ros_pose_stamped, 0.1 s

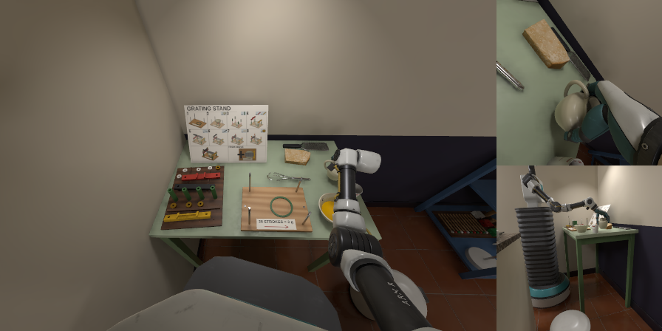R 662 -270 938, 12 -19 -97, 95 31 6, 80, tips 16 0 125, 21 95 125, 3 96 125, -13 91 122, -27 92 108. Base. Head 14 49. Camera 70 16 1548, 64 16 -75, 25 -97 0
pose: {position: {x: 0.6617, y: -0.2700, z: 0.9378}, orientation: {x: 0.587, y: 0.802, z: -0.042, w: 0.106}}
gripper: {position: 0.0803}
thumb: {thumb_x: 0.0162, thumb_y: 0.0004, thumb_z: 0.1247}
index: {index_x: 0.0209, index_y: 0.0951, index_z: 0.1252}
middle: {middle_x: 0.0033, middle_y: 0.0963, middle_z: 0.1254}
ring: {ring_x: -0.0128, ring_y: 0.0908, ring_z: 0.1215}
little: {little_x: -0.0273, little_y: 0.0917, little_z: 0.1083}
base: {forward: 0.0000, left: 0.0000, turn_left: 0.000}
head: {pan: 0.250, tilt: 0.851}

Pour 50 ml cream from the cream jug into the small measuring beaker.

pose: {position: {x: 0.6403, y: -0.2813, z: 0.9598}, orientation: {x: 0.641, y: 0.763, z: 0.017, w: 0.084}}
gripper: {position: 0.0658}
thumb: {thumb_x: 0.0178, thumb_y: 0.0437, thumb_z: 0.1190}
index: {index_x: 0.0204, index_y: 0.0711, index_z: 0.1253}
middle: {middle_x: 0.0039, middle_y: 0.0826, middle_z: 0.1252}
ring: {ring_x: -0.0124, ring_y: 0.0853, ring_z: 0.1216}
little: {little_x: -0.0271, little_y: 0.0917, little_z: 0.1085}
base: {forward: 0.0001, left: -0.0001, turn_left: 0.000}
